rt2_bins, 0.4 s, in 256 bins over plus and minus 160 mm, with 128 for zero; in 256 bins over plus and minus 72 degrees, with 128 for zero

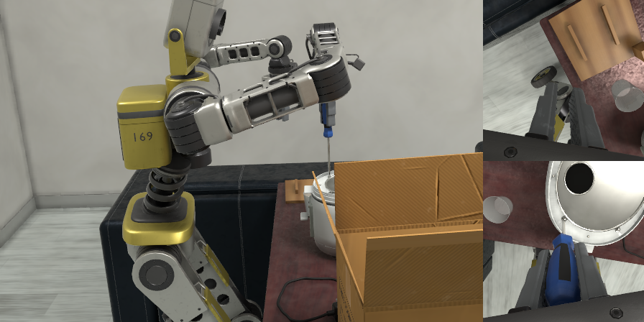R 376 51 322, 1 -4 -100, 30 -95 4, 24. L 290 391 243, -1 0 -100, 69 -73 0, 15. Base. Camera 128 -1618 817, 1 94 -33, 100 -4 -7

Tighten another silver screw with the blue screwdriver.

0 129 121 128 134 129 105 255 128 128 128 128 128 128 221 128 128 128
